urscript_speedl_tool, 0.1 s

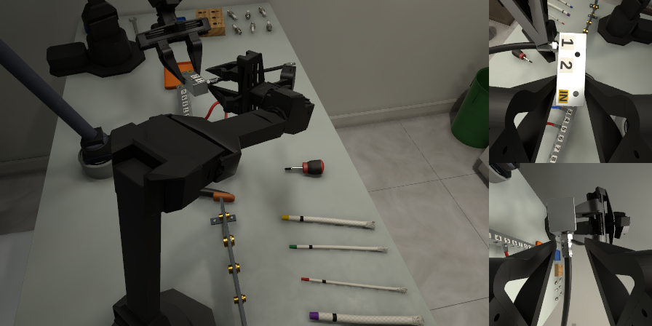R -63 428 587, -78 9 62, 0 -99 14, 35. L -114 438 607, 33 71 -62, -88 -1 -48, 30. Camera 672, 0 76 65, 100 0 0

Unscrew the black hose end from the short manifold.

speedl(in_tool([0.001, -0.005, -0.001, 1.38, -0.10, 0.51]), a=5) # right
rq_move(119) # right
speedl(in_tool([0.000, 0.000, 0.000, 0.00, 0.00, 0.00]), a=5) # left
rq_move(156) # left
